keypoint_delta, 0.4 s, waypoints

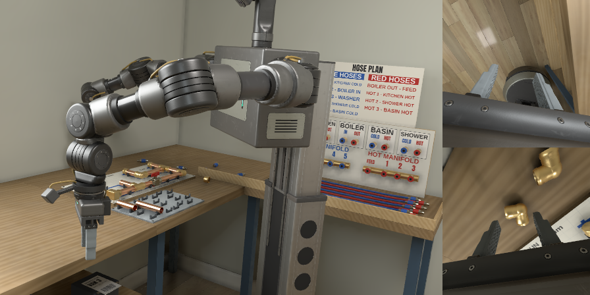R -522 491 1895, 0 100 0, 91 0 41, 56. L -266 450 967, 0 100 0, -40 0 92, 60. Base. Camera 542, 1 20 98, 100 -7 0

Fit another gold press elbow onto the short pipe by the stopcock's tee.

R499548503501500502502499498 L500500499500501501500500501 B500500500
